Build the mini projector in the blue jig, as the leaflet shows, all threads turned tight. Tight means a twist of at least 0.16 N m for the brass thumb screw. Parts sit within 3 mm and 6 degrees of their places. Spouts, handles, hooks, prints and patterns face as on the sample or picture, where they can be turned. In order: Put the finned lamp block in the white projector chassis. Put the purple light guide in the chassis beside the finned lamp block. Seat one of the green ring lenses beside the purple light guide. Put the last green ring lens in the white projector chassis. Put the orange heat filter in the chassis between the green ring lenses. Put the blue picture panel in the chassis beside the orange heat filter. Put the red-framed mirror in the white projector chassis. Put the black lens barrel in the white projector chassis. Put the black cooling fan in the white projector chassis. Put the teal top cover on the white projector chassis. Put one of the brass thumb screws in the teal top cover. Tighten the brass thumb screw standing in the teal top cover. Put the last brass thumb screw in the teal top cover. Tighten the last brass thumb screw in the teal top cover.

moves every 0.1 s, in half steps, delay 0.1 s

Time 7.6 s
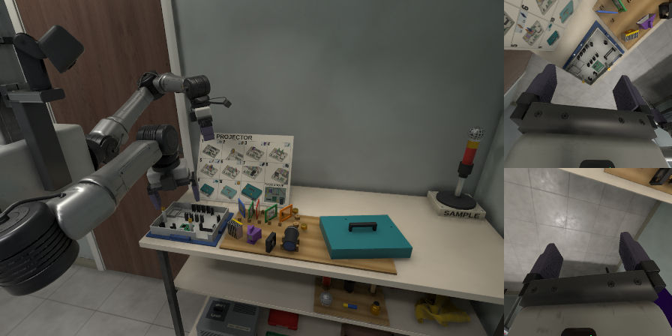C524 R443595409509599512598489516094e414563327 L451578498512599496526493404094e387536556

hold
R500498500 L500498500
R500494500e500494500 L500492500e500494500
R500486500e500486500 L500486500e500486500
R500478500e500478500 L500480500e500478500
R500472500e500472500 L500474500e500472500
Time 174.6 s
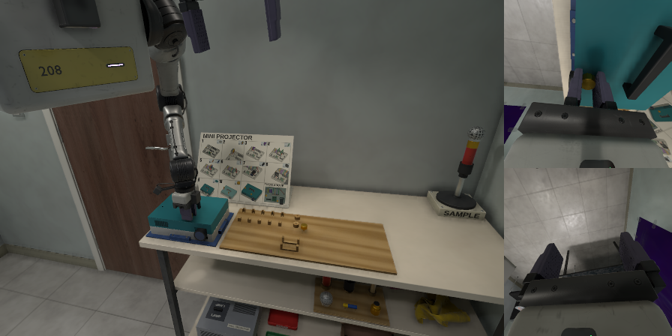C524 R491500353513599508597489477094e433468288 L435638455500600500543500590020e419544519

L502500499500608500500
L502500499500612500500
L501500502500612500500
L500500500500486500500
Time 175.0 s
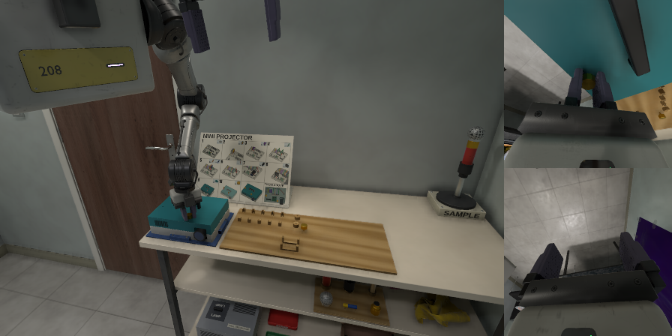C524 R491500353513599508597489477094e433468288 L435638454500600500591500541020e435544521

hold
hold
hold
L500500500
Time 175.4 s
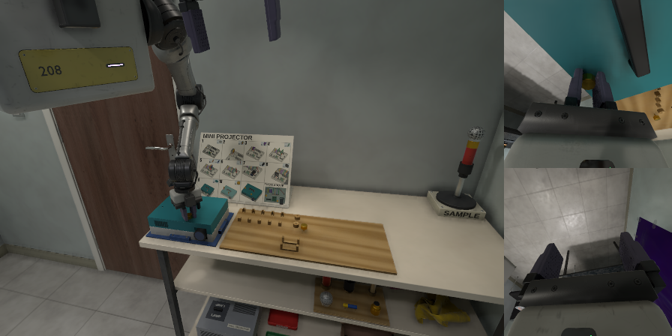C524 R491500353513599508597489477094e433468288 L435638454500600500584500555020e434544521

hold
hold
hold
hold
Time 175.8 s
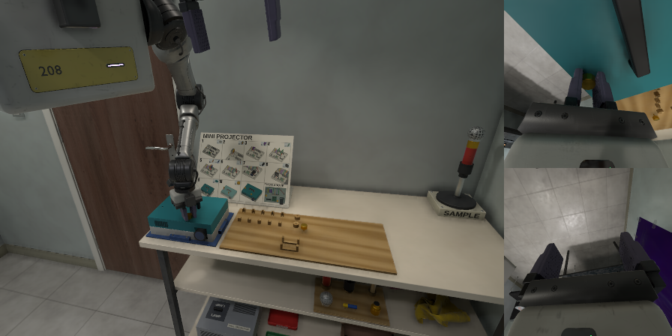C524 R491500353513599508597489477094e433468288 L435638454500600500584500555020e434544521

hold
hold
hold
hold
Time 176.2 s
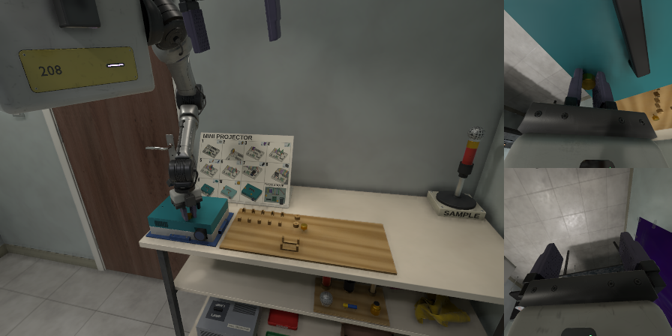C524 R491500353513599508597489477094e433468288 L435638454500600500583500555020e434544521

hold
hold
hold
hold
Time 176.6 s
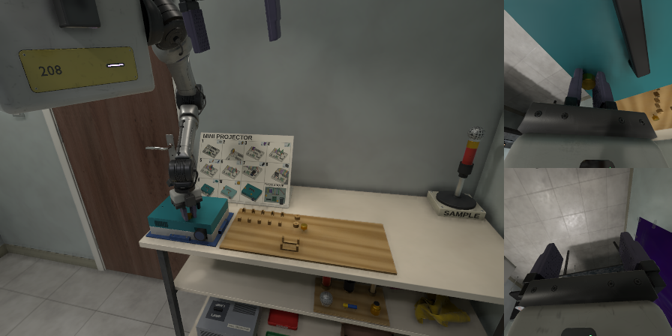C524 R491500353513599508597489477094e433468288 L435638454500600500583500555020e434544521

hold
hold
hold
hold
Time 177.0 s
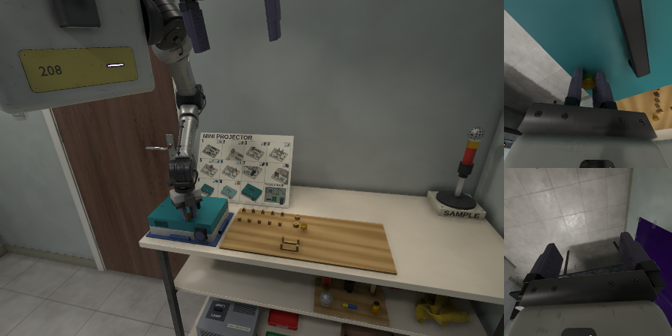C524 R491500353513599508597489477094e433468288 L435638454500600500583500555020e434544521

hold
hold
hold
L500500500500506500500
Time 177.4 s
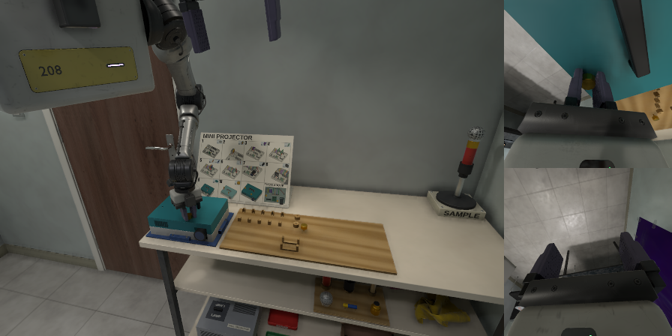C524 R491500353513599508597489477094e433468288 L435638454500600500583500555020e434544521

L500500500500540500500
L500500500500570500500
L503500501500556500500
hold
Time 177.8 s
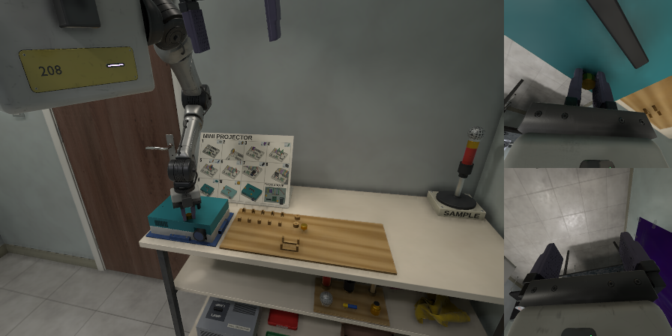C524 R491500353513599508597489477094e433468288 L435638454500600500597500525020e442545521

hold
L503500501500504500500
hold
hold
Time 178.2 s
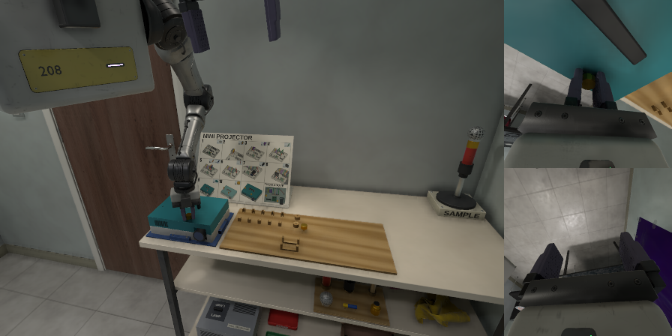C524 R491500353513599508597489477094e433468288 L435638454500600500597500523020e442545521

hold
hold
hold
hold
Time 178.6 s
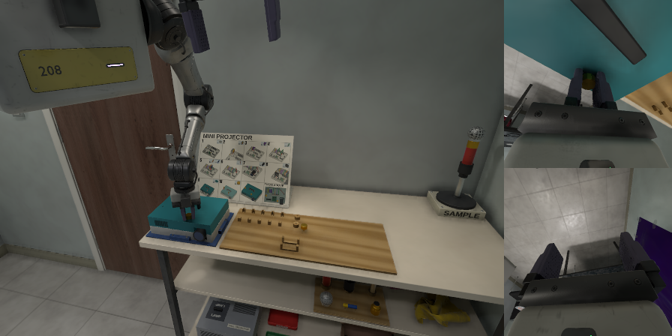C524 R491500353513599508597489477094e433468288 L435638454500600500597500523020e442545521

hold
hold
hold
hold
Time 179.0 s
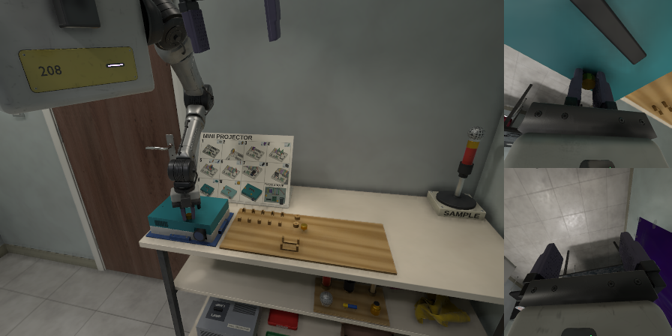C524 R491500353513599508597489477094e433468288 L435638454500600500597500523020e442545521

hold
hold
hold
L500500500
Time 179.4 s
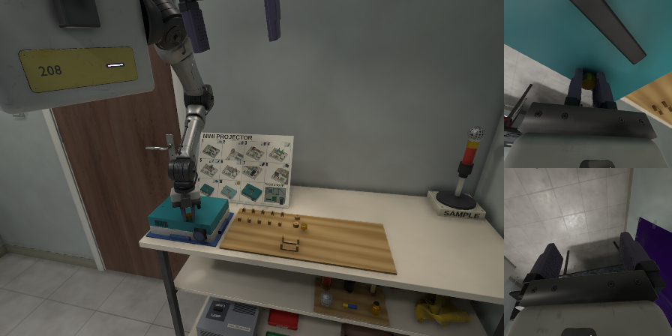C524 R491500353513599508597489477094e433468288 L435638454500600500597500523020e442545521

hold
hold
hold
hold
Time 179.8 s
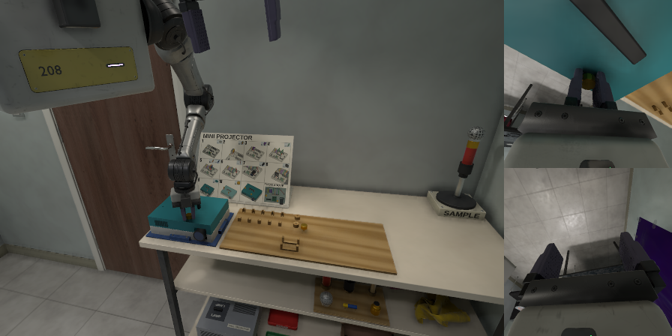C524 R491500353513599508597489477094e433468288 L435638454500600500597500523020e442545521

hold
hold
hold
hold
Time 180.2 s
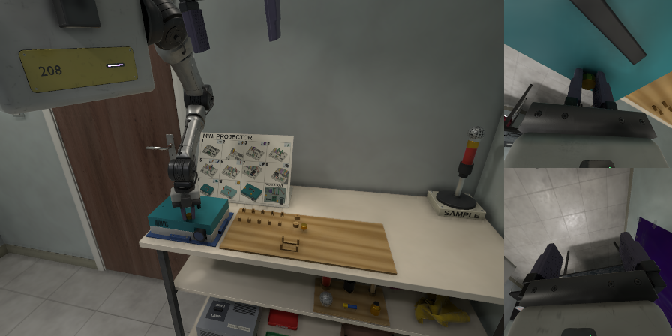C524 R491500353513599508597489477094e433468288 L435638454500600500597500523020e442545521

hold
hold
hold
hold
